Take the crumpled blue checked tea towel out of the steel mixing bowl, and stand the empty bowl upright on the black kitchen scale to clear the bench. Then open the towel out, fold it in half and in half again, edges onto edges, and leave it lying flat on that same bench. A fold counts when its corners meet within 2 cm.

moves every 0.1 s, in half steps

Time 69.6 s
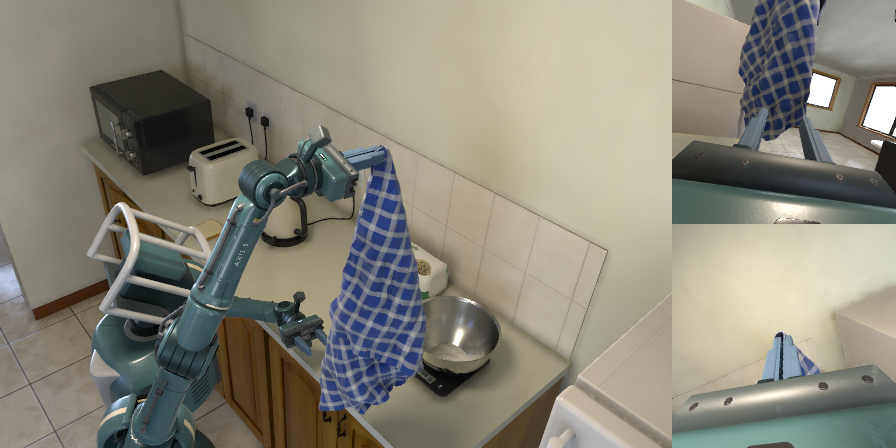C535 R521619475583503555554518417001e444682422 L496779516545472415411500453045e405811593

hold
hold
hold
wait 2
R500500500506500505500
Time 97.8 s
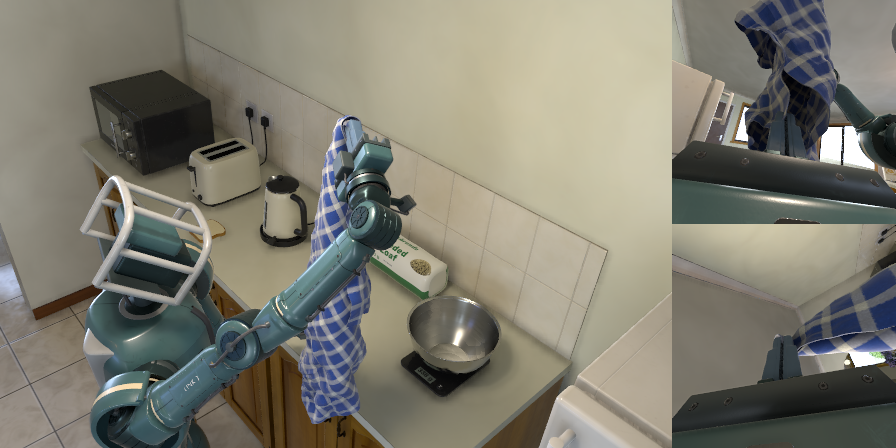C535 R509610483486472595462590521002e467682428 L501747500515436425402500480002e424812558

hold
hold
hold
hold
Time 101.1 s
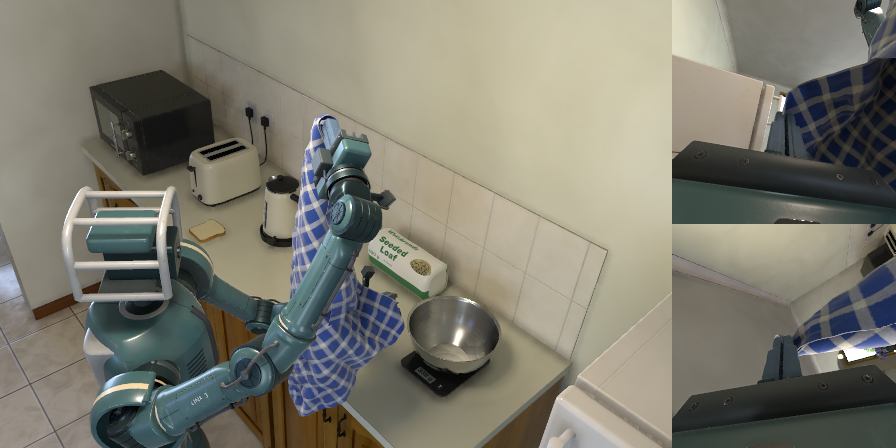C535 R499610485481476595462591516002e473688420 L542732497541452423412500453002e456794560

L598458463509482507500
L598458461509484507500
L596458463510484505500
L592462465510484505500
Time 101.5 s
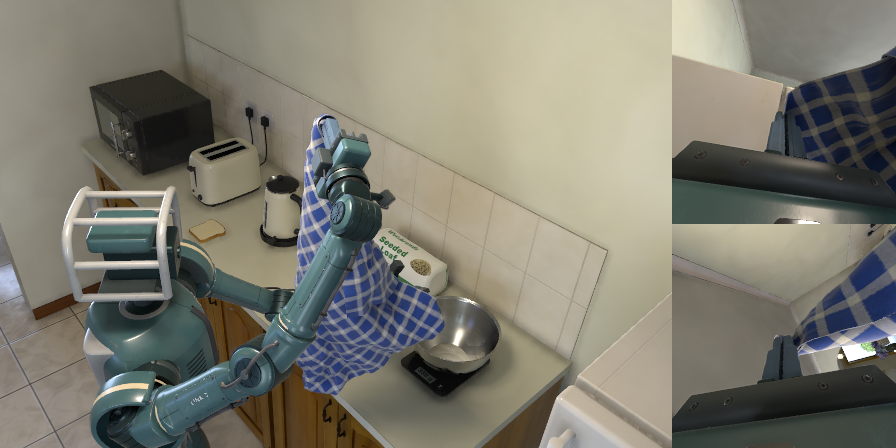C535 R499610485481476595462591516002e473688421 L562722489551458425418500443002e471779554

L573468471508486505500
L554476479506490505500
R498500500 L529490489
L511498495
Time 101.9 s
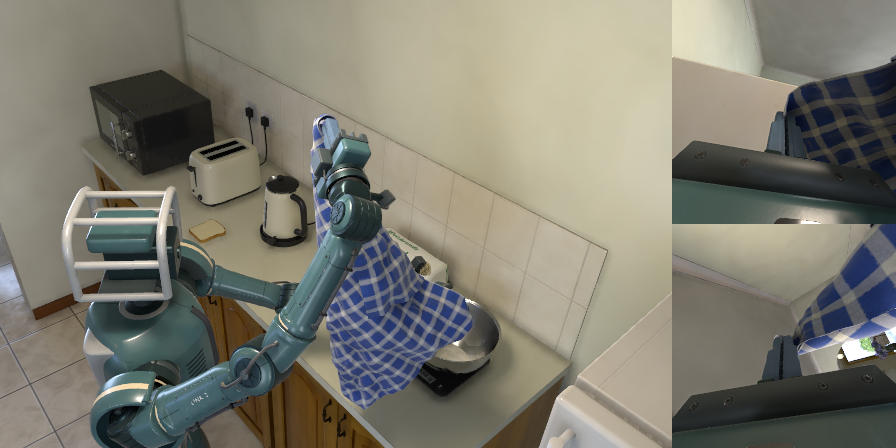C535 R499610485481476595462591516002e473688420 L574717485557462427421500438002e477769547

L502502500500498500500
L500500500
hold
hold
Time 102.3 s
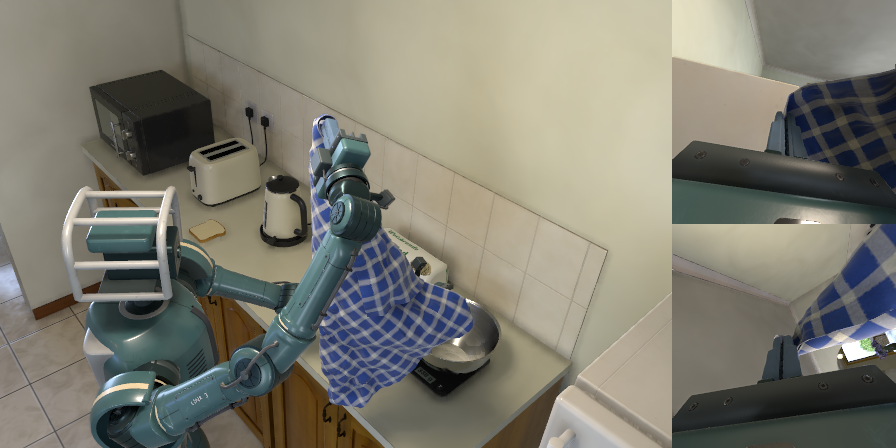C535 R499610485481476595462591516002e473689420 L574717485558462428422500438002e477769547

hold
hold
hold
hold
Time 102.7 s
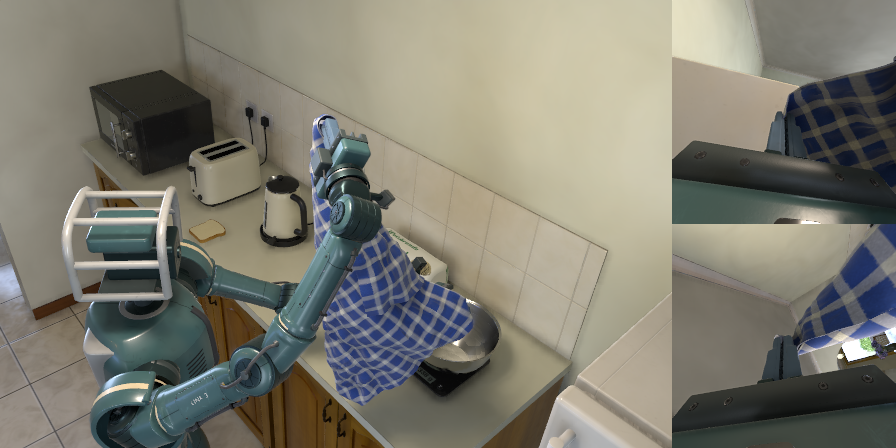C535 R499610485481476595462591516002e473689420 L574717485558462428422500438002e477769547

hold
hold
hold
hold
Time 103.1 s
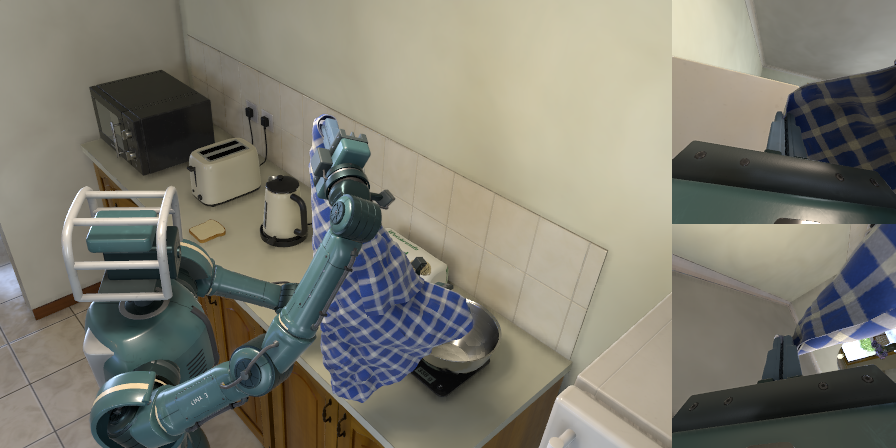C535 R499610485481476595462591516002e473689420 L574717485558462428422500438002e477769547

hold
hold
hold
hold
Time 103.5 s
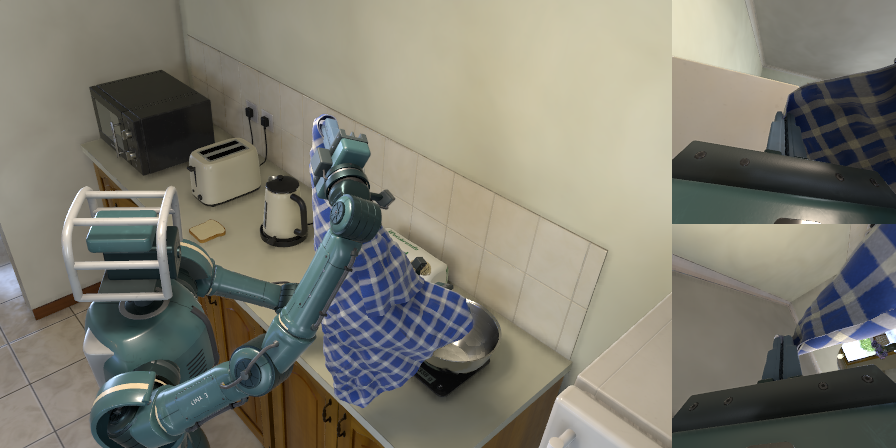C535 R499610485481476595462591516002e473689420 L574717485558462428422500438002e477769547

hold
hold
hold
hold
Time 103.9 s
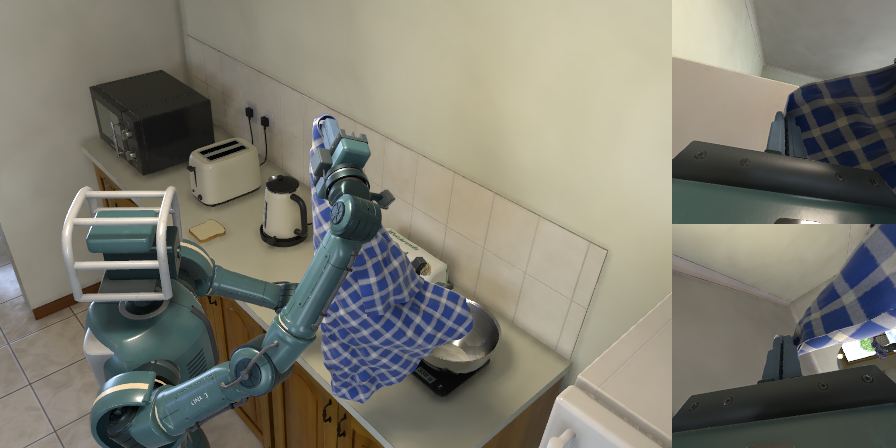C535 R499610485481476595462591516002e473689420 L574717485558462428422500438002e477769547

hold
hold
hold
hold
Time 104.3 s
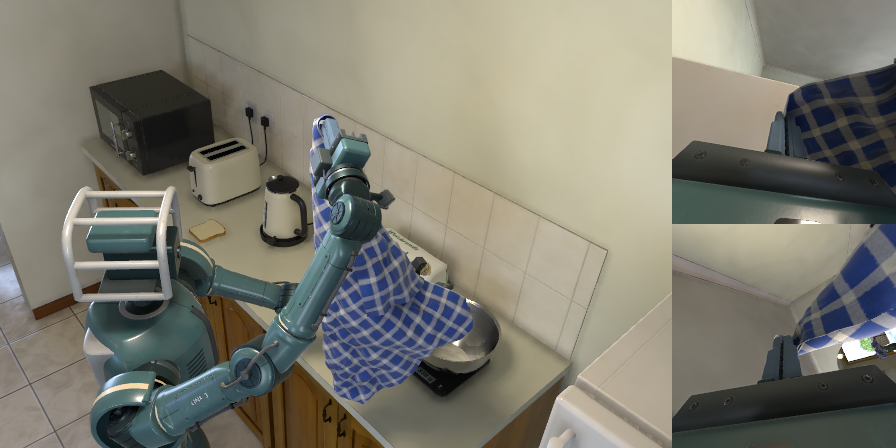C535 R499610485481476595462591516002e473689420 L574717485558462428422500438002e477769547

hold
hold
hold
hold
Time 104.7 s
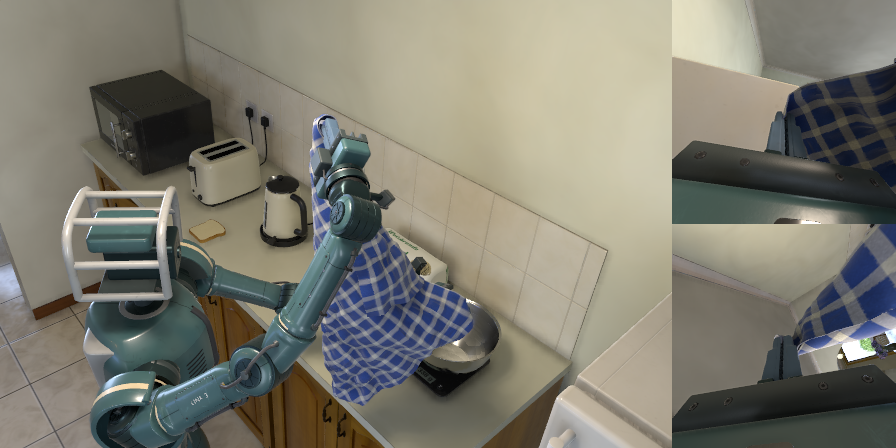C535 R499610485481476595462591516002e473689420 L574717485558462428422500438002e477769547

hold
hold
R492500479495506489500 L502504518504498502500
R484500454488512477500 L504508539506498505500e498492544
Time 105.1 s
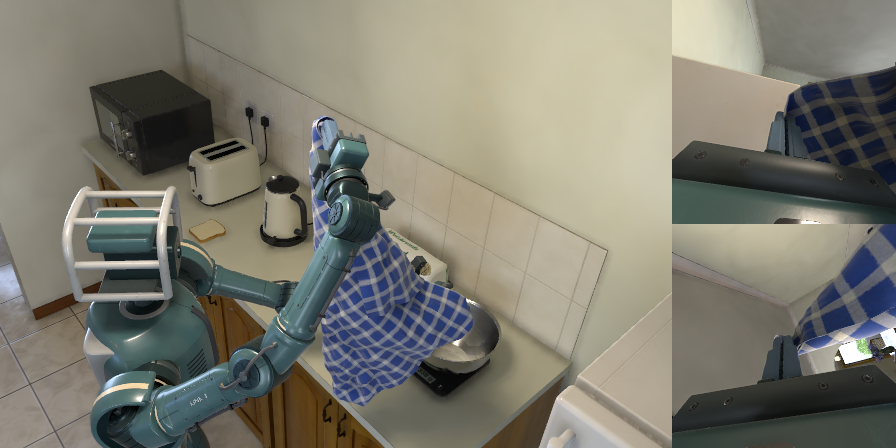C535 R498610482482479596467593515002e473688419 L575718487559464427422500437002e477769548

R475506421482520462500 L501504568509498509500e497484570
R473518399477524450500 L496498588513498511500e490478587
R479530381473528443500 L492490604515498513500e485470595
R484540374471528441500 L486482609515498513500e479462598
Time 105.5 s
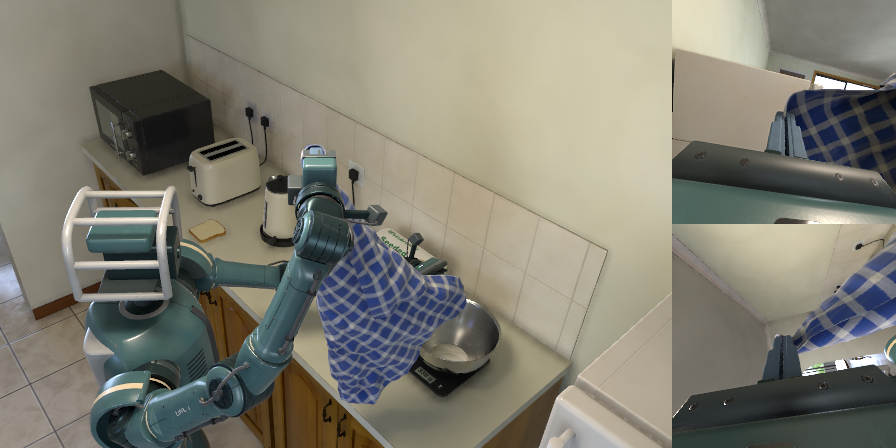C535 R493615461497499600504600501002e467684407 L573717506562476426423500436002e475765565

R492550375472528439500 L477474612517496514500
R497560385472524439500 L467466613517498514500
R504570396470520439500 L457458614519498514500
R511578409468516441500 L449452616519498516500
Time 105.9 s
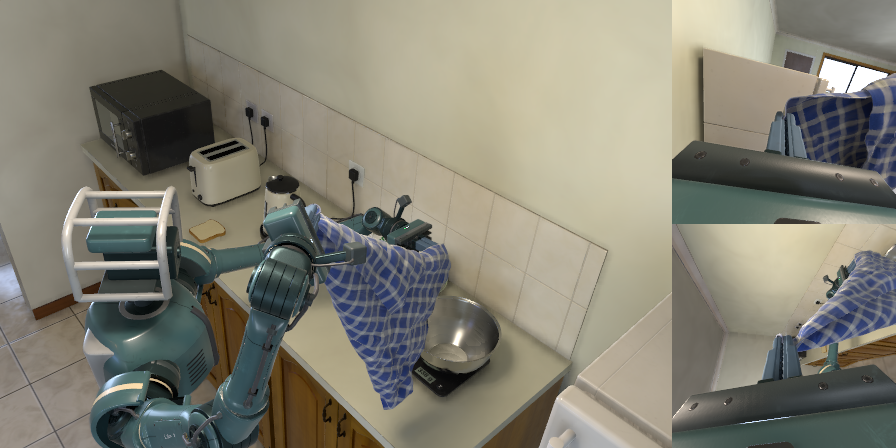C535 R493628437518516597544587477001e462690391 L566710530565492425424500435002e469755585

R517588425466512440500e491552431 L437444615519498516500e452436578
R521594444463506442500e492560437 L427442608521500516500e449434569
R524600464461500444500 L422440601521502516500
R526600478461496448500 L418440597520502518500
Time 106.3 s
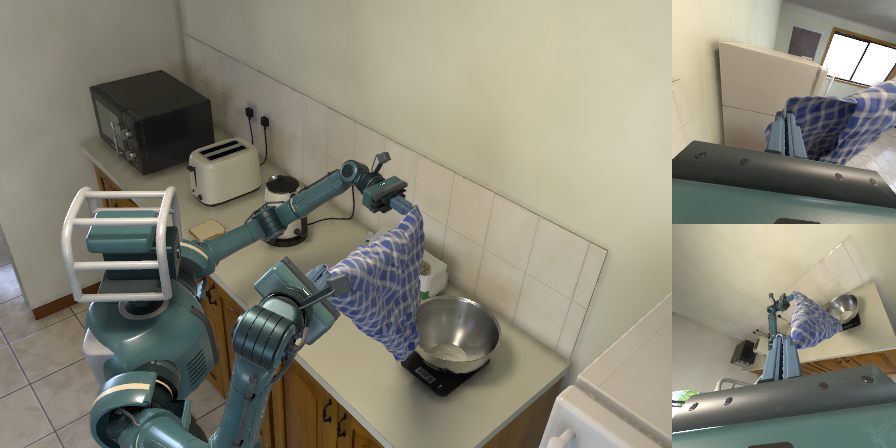C535 R498648427532531590573553456001e461702377 L550697552565510425424501435002e459742599

R531602493462492454500 L415440592518502518500
R532602505462488456500 L411440588519502516500
R531602517460486458500 L410442580519502516500
R532602525460486458500e500548480 L408442576521502516500
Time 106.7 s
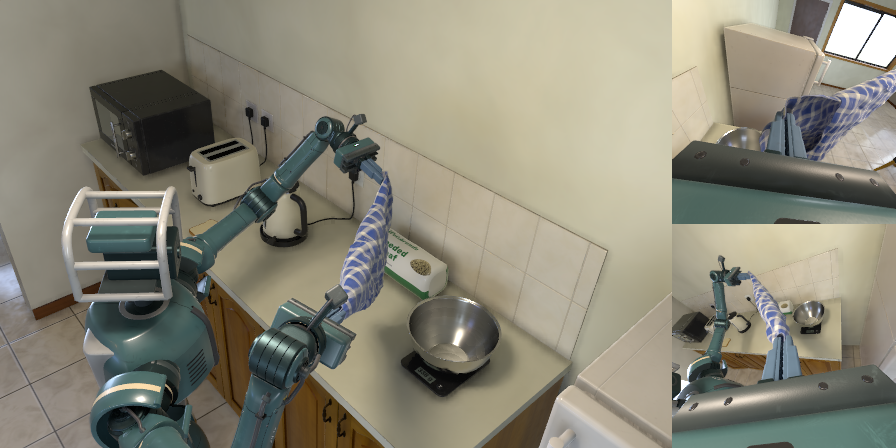C535 R505669429537544582587514453001e462715371 L531685570562528426423500436002e451730605

R531598533462488460500e496540482 L411446566519502516500
R529592537463488462500 L416448556519502516500
R519568532471490469500 L436464538515502513500
R514546523480494480500 L458474524509502509500
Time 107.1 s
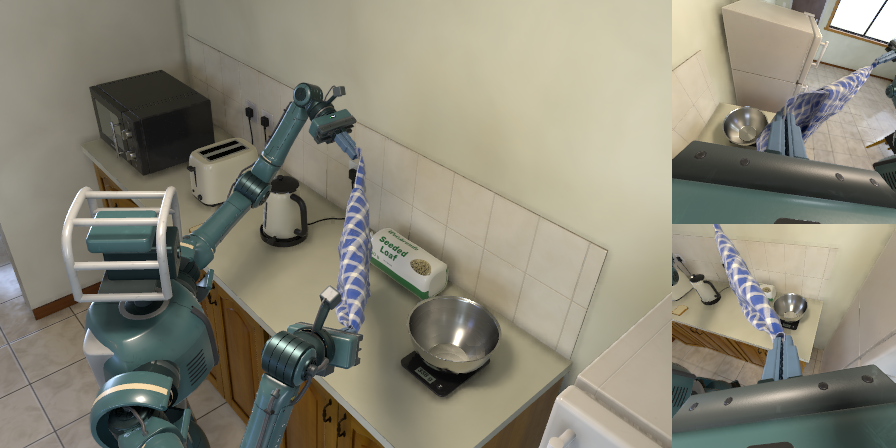C535 R510686436543552574590482460001e462723368 L515676580557542429422500438002e447717604

R507522511489498489500 L481488512506500505500
hold
L500500500
hold
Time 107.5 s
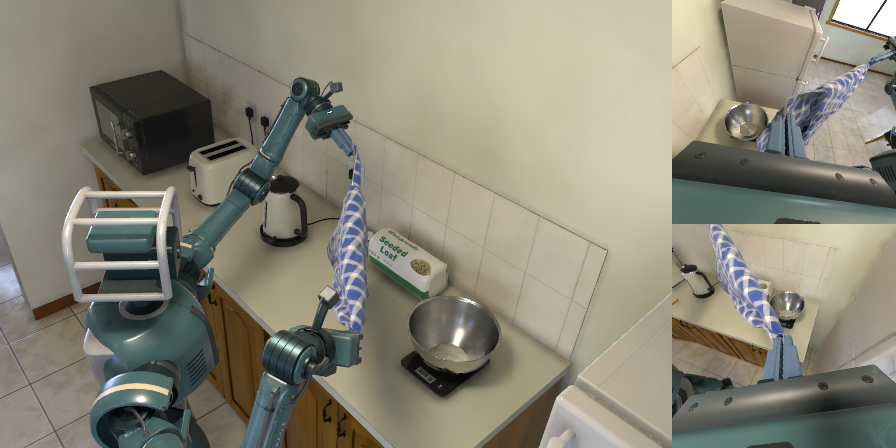C535 R510688437545553572589478461001e462724368 L514675581556544430422500438002e447715604

hold
R500500500 E501504
E503521
E507544
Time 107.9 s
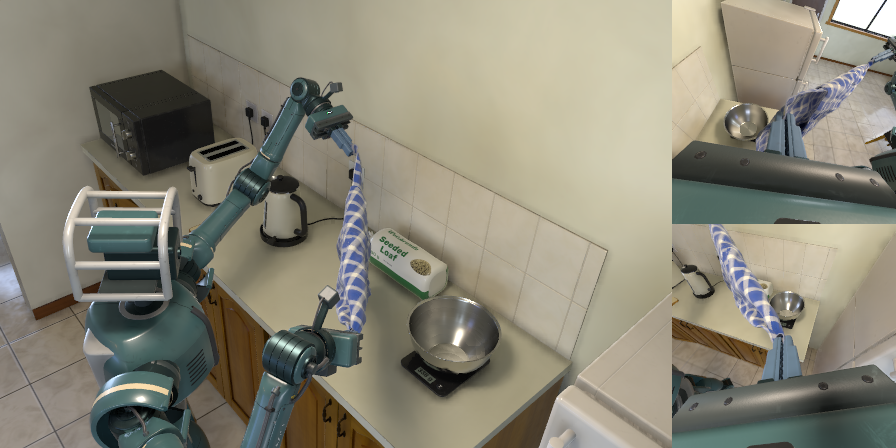C535 R510688437545553572589478461001e462724368 L514675581556544430422500438002e447715604

E509558
E508551
hold
hold
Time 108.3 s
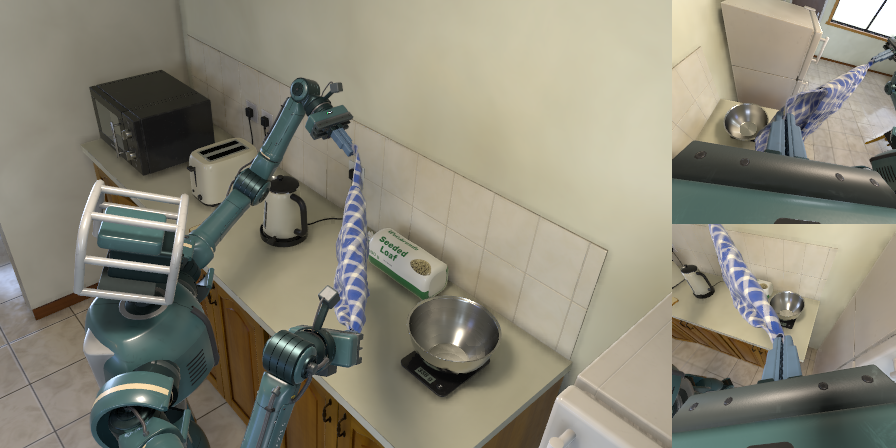C535 R511688437545553572589478461001e462724368 L514675581556544430422500438002e447715604

hold
hold
hold
hold
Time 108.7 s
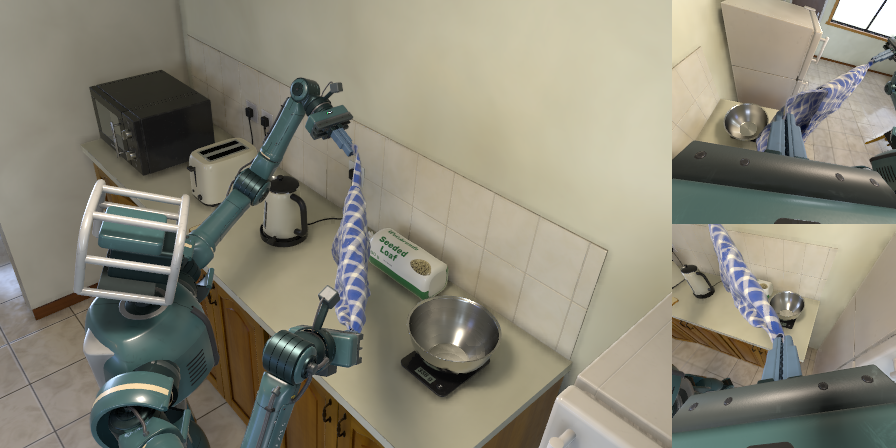C535 R510688437545553572589478461001e462724368 L514675581556544430422500438002e447715604

hold
hold
hold
hold
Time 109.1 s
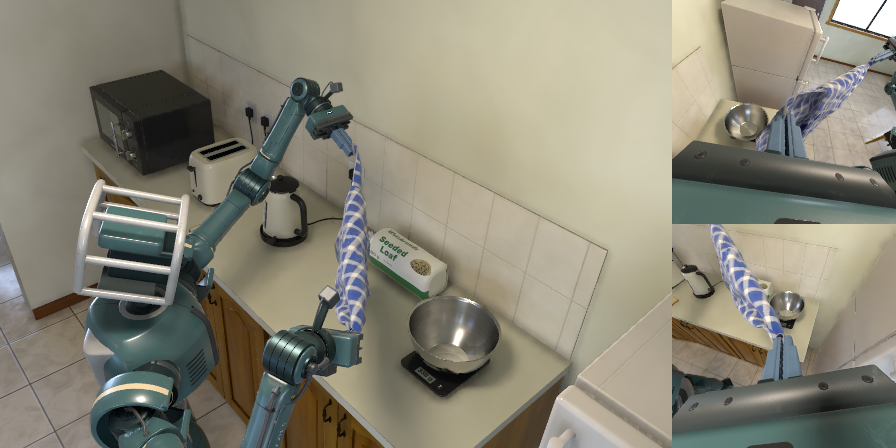C535 R510688437545553572589478461001e462724368 L514675581556544430422500438002e447715604

hold
hold
hold
R502514500510496497500 L501476494496496497500
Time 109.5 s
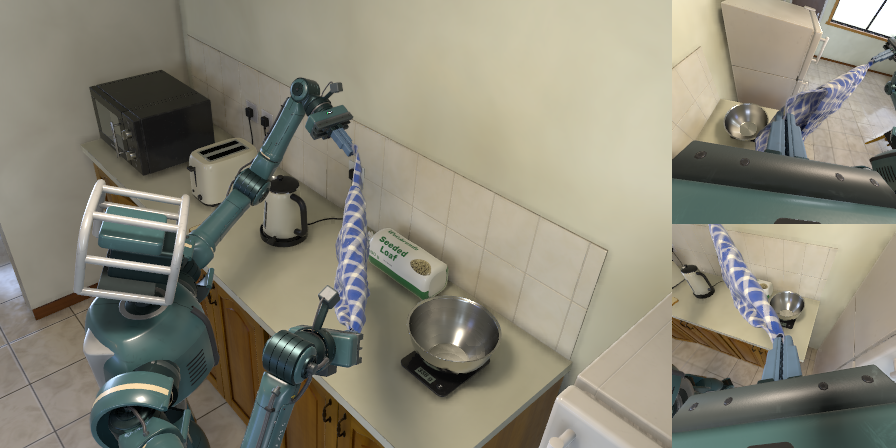C535 R510688437545552573589478461001e462724368 L514675581556544430422500437002e447715604

R502532500523492493500 L502450486493494493500
R502550500536488489500e440574450 L501422474491490491500e505458480
R502558500544484486500e419576445 L503406466489488488500e501448476
R501562506548484486500 L501400464487486488500
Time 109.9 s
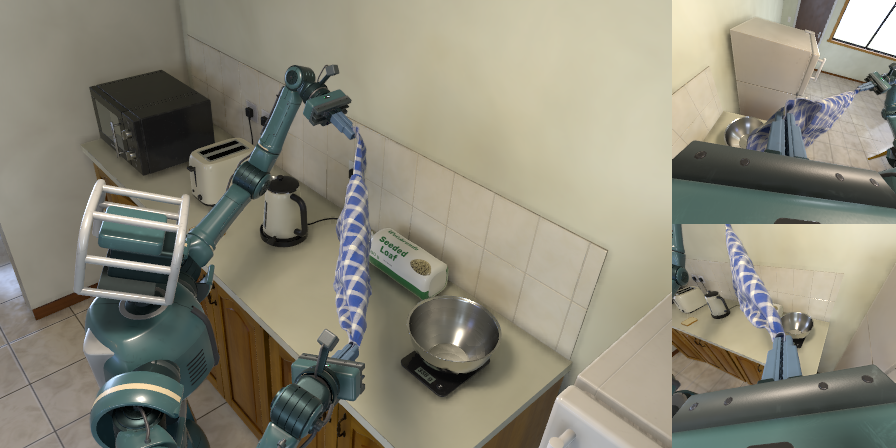C535 R511698437540528587591480464001e452737360 L514658575563536431426501432002e448707600

R501558508546486486500 L501406462487488488500
R502556512544486488500 L502410458489488488500
R502554514544486488500 L501414450490488487500
R501556520544488488500 L500414441490488487500
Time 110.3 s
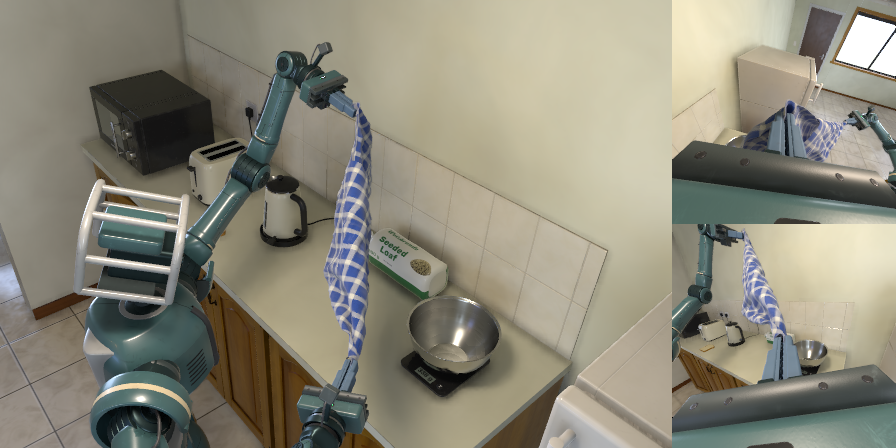C535 R511710440532495595593483468001e439748355 L514640566571525435432501426002e449697592

R501558526546486488500 L499410431488488486500
R502562533548484488500e522652561 L499406419488486486500
R501562534552484489500e525684600 L498408409488486486500
R499560540552486489500e517680631 L495412400488486486500
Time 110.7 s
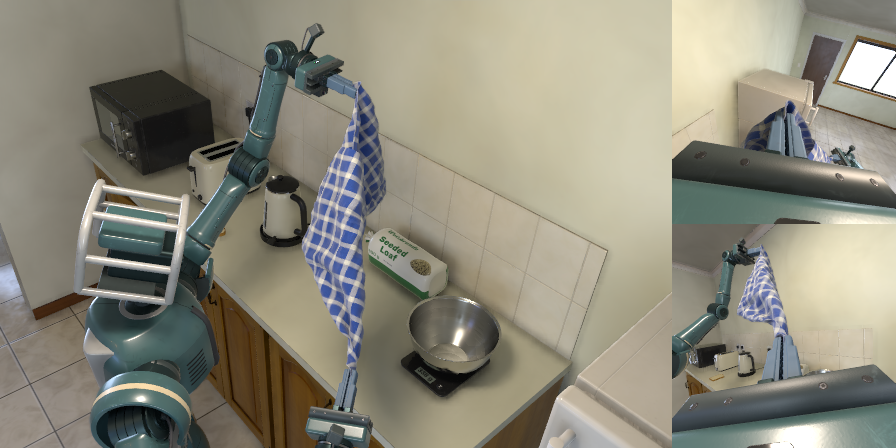C535 R512722447520459589595486472001e441776366 L514621548579513440439501421002e449687583

R498554546548488488500e510656651 L494418396488486484500
R497546550544488490500e507624658 L494428396490486485500
R498538548537488493500e502592652 L495442404491488489500
R499524536529490494500e500556623 L496458425493490491500
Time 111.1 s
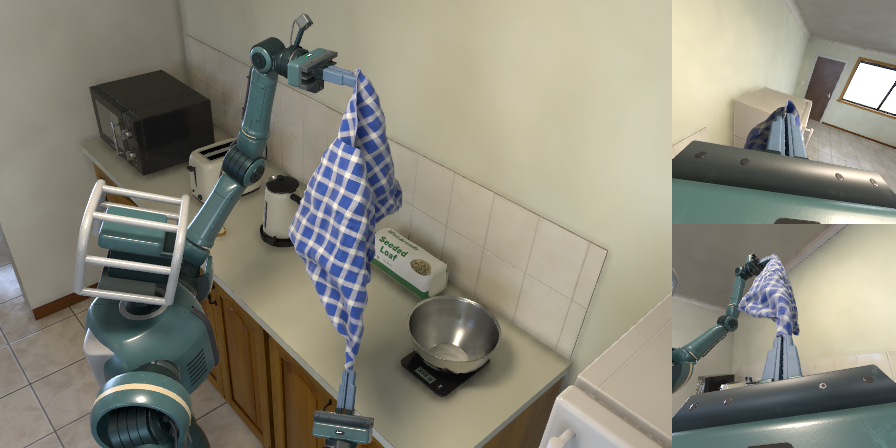C535 R512731456511434574596488475001e442804397 L513608527585502447447500415002e448679570

R499514524519494496500e499528583 L496474453495494493500
Re501512540 L497488479
R499502504
R500500500500498500500 L500500500
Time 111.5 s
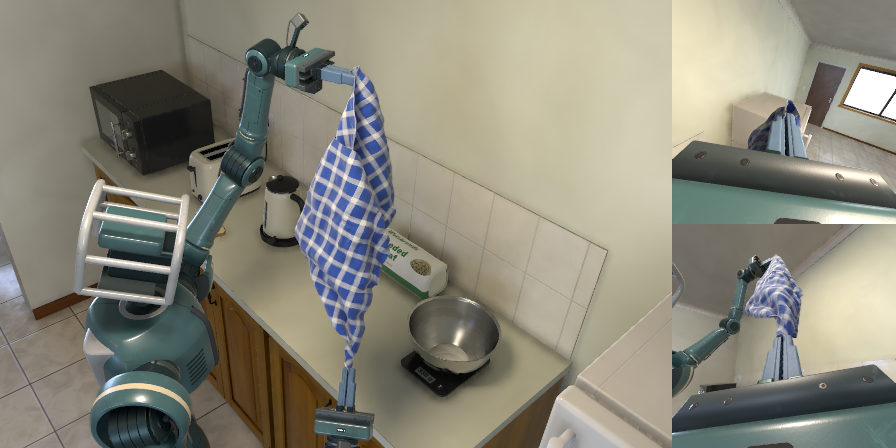C535 R512732458509430570596488476001e442808409 L512605523585500448448500415002e448677567

hold
hold
hold
hold
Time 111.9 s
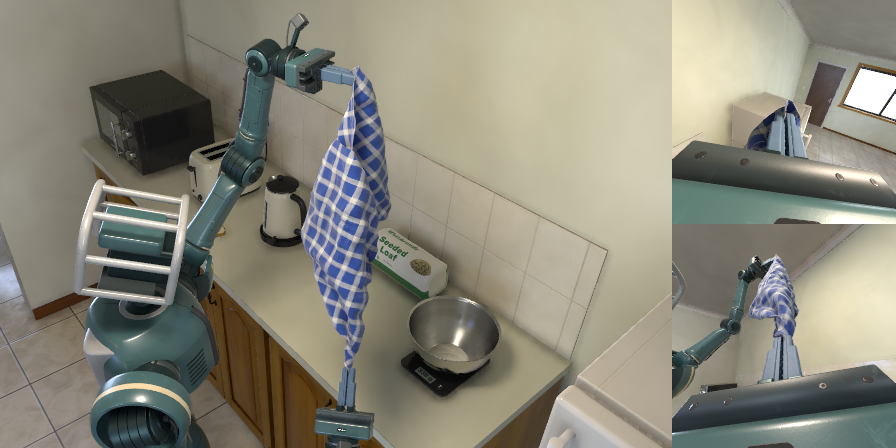C535 R512732458508429570597488477001e442808409 L512605523585500448448500415002e448677567

hold
hold
hold
hold
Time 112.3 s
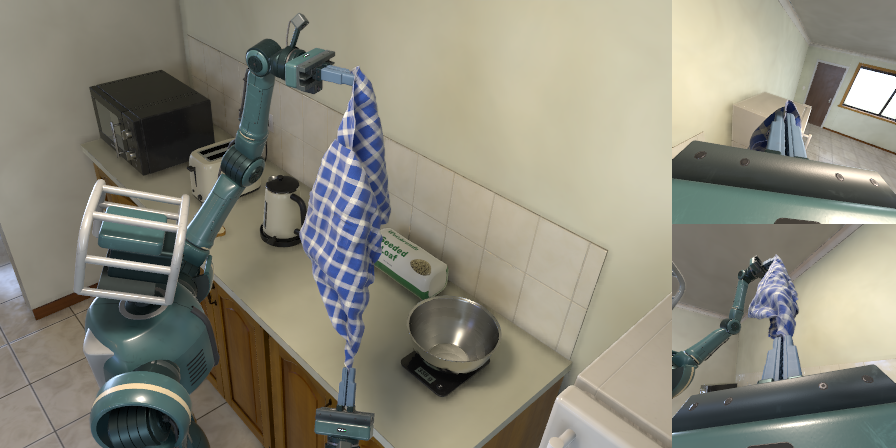C535 R512732458508429570597488477001e442808409 L512605523585500448448500415002e448677567

hold
hold
hold
hold
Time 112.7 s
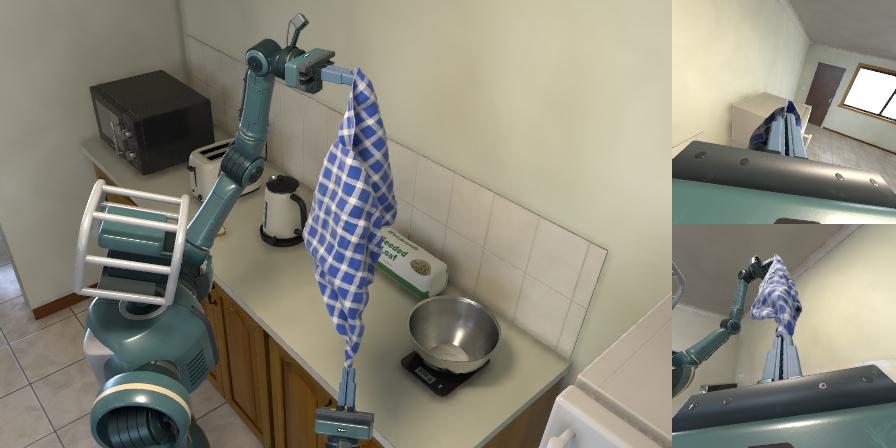C535 R512732458508429570597488477001e442808409 L512605523585500448448500415002e448677567

hold
hold
hold
hold
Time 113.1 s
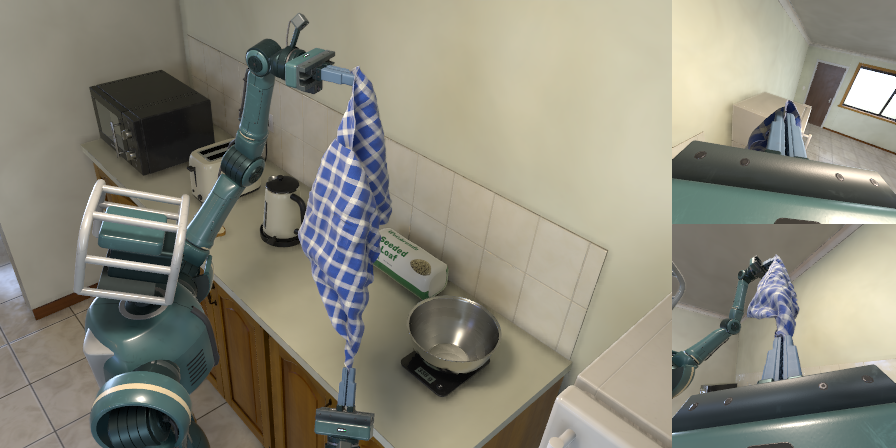C535 R512732458508429570596488477001e442808409 L512605523585500448448500415002e448677567

hold
hold
hold
hold
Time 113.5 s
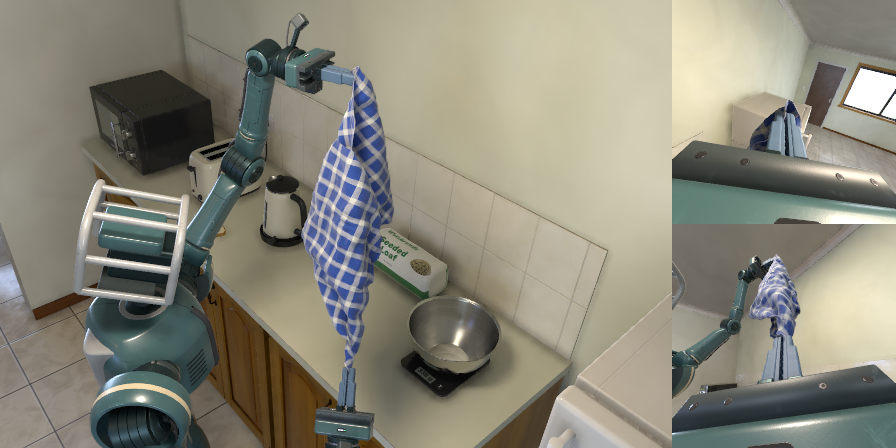C535 R512732458508429570597488477001e442808409 L512605523585500448448500415002e448677567

hold
hold
hold
hold
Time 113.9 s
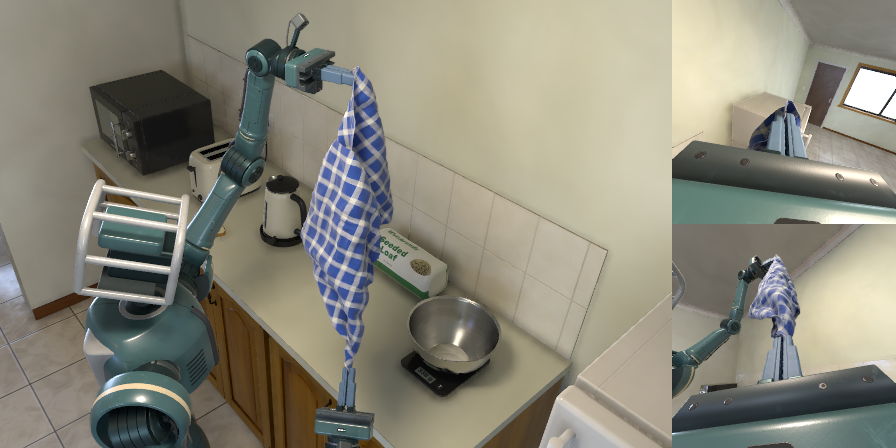C535 R512732458508429570597488477001e442808409 L512605523585500448448500415002e448677567

hold
hold
hold
hold
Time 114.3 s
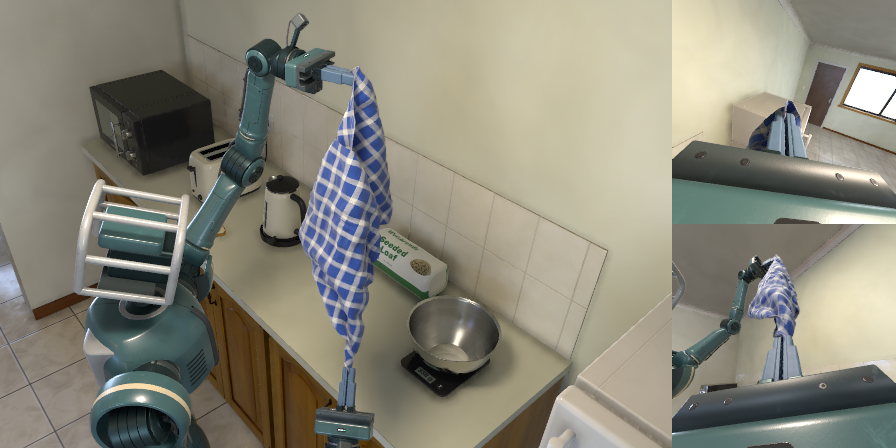C535 R512732458508429570597488477001e442808409 L512605523585500448448500415002e448677567

hold
hold
hold
hold
